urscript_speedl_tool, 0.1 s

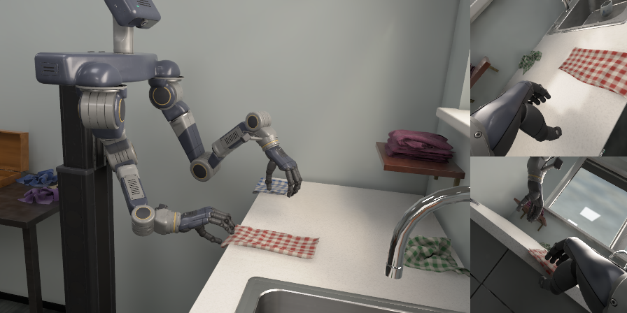R -7 532 1123, 76 65 7, 64 -76 6, 37, tips 15 21 124, 21 73 125, 4 73 125, -13 73 122, -28 76 109. L 165 440 1274, 0 100 0, -77 0 64, 65, tips 15 -7 125, 21 -86 125, 4 -86 125, -13 -87 122, -28 -89 109. Base. Camera 1442, 1 25 97, 100 -5 0

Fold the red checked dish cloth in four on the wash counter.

speedl(in_tool([-0.009, 0.028, 0.039, 0.00, 0.00, 0.00]), a=5) # right
rq_move(155) # right
set_thumb([0.000, 0.000, 0.000]) # right
set_index([0.000, 0.000, 0.000]) # right
set_middle([0.000, 0.000, 0.000]) # right
set_ring([0.000, 0.000, 0.000]) # right
set_little([0.000, 0.000, 0.000]) # right
speedl(in_tool([0.000, 0.000, 0.000, 0.00, 0.00, 0.00]), a=5) # left
rq_move(85) # left
set_thumb([0.000, 0.000, 0.000]) # left
set_index([0.000, 0.000, 0.000]) # left
set_middle([0.000, 0.000, 0.000]) # left
set_ring([0.000, 0.000, 0.000]) # left
set_little([0.000, 0.000, 0.000]) # left
set_base([0.000, 0.000, 0.00])
